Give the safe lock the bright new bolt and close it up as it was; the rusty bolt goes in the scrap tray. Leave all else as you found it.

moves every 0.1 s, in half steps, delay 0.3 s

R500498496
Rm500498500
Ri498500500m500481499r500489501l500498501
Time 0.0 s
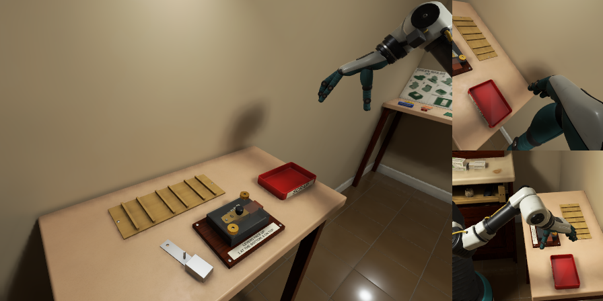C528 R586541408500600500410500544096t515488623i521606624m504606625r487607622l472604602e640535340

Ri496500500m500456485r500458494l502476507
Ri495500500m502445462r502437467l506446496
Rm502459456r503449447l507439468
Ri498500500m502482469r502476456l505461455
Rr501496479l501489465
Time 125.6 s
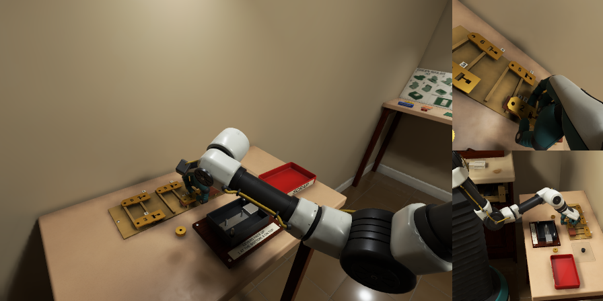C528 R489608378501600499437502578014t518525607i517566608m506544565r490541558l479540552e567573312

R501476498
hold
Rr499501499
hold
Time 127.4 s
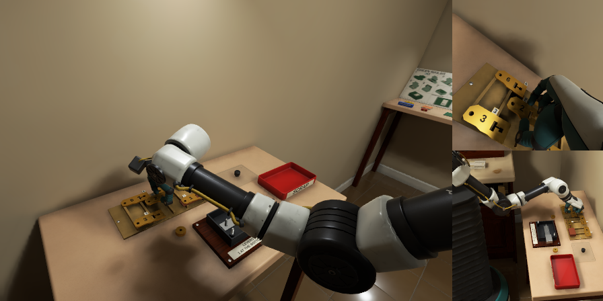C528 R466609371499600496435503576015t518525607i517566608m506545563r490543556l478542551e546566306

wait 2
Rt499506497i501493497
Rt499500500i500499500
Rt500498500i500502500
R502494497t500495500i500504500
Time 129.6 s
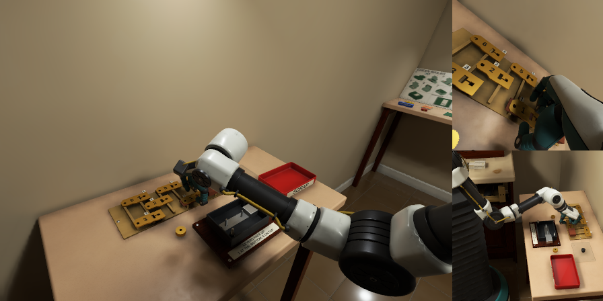C528 R487609377501600499438501578024t516520607i516574607m506544574r490541566l478539560e566573310

R502504497500498500500
R502510497
hold
R501500498
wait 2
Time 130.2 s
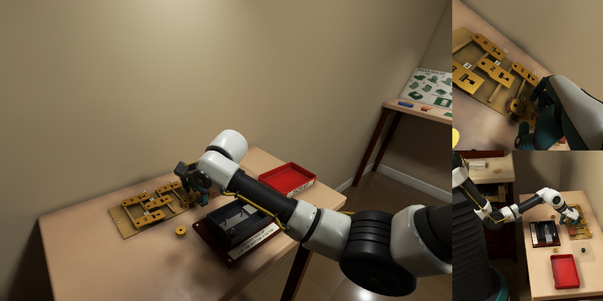C528 R488610377501600499437501578024t516520607i516574607m506544574r490541566l478539560e566573310

Rt501511499i501488500
hold
Rt501508500i501496500
Rt500500499i500500499m500500499r500500499l500501499
Rt500501499i500498498m500500497r500500497l501501498
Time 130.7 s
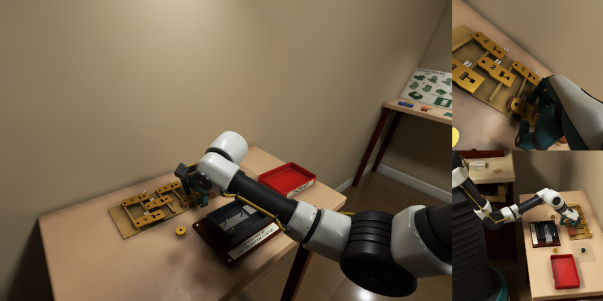C528 R488610377501600499437501578012t517527606i517566608m506544574r490541566l478539560e566573310

Rt500502498i500496498l501500497
Rt501505498i501495498m500500497r500500497l501500497
Rt501506498i501494498m500500497r500500497
Rt500507498i501493498m500500497l500501498
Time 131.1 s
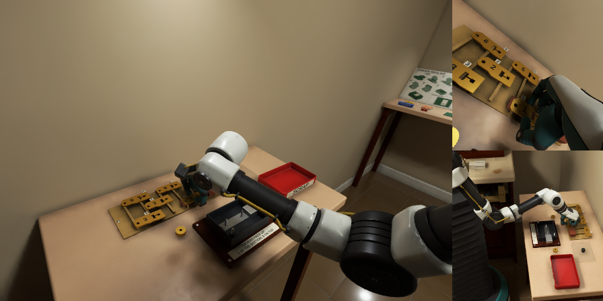C528 R488610377501600499437501578012t517528606i517566607m506544572r490541564l479539558e566573310

Ri501492497m500500497r500501497l500501498
Rt500509497i501491497m500500497l500501498
Rm500500497r500501498l500501498
R501492498t501510496i502490496r500501498l500501498
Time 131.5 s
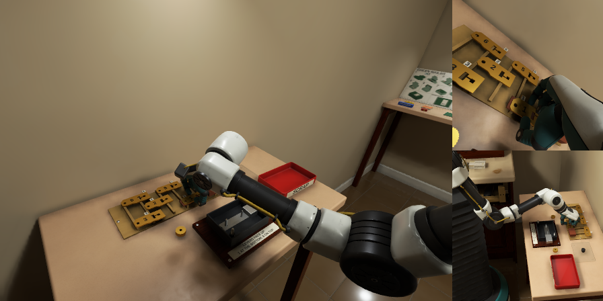C528 R488610377501600499437501578012t517528606i517566608m506544568r490541561l479540555e566573310

R501484498t501511495i502489495m500501498r500501498
R501474498
R499468497t501512495m500501498r500501498l500500499
R499470497
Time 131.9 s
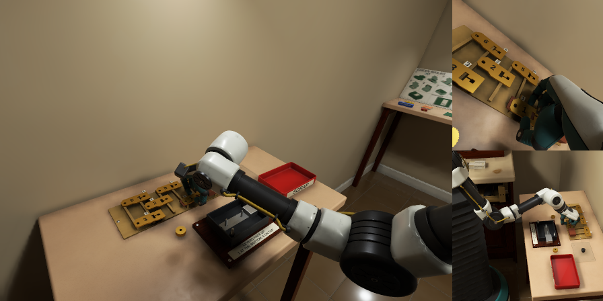C528 R488610377501600499437501578012t517528607i518565608m506544565r490542558l478541552e566573311

R499472497
R501478498
hold
hold
